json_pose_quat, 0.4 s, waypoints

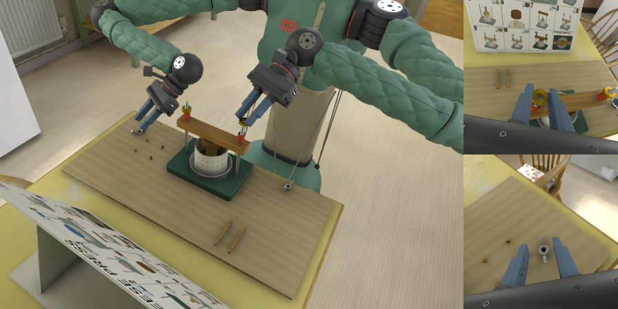R 705 -252 59, 62 -37 -69, -51 -86 0, 36. L 713 83 236, 75 -25 -62, -32 -95 0, 23. Base. Camera 1281 327 704, -65 -31 -69, -50 86 9
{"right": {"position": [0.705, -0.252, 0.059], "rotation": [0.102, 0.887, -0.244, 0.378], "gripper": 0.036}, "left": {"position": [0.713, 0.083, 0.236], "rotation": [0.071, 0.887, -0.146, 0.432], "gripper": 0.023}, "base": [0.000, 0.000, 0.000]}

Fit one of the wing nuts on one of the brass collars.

{"right": {"position": [0.713, -0.257, 0.033]}, "left": {"position": [0.713, 0.082, 0.215], "gripper": 0.017}}
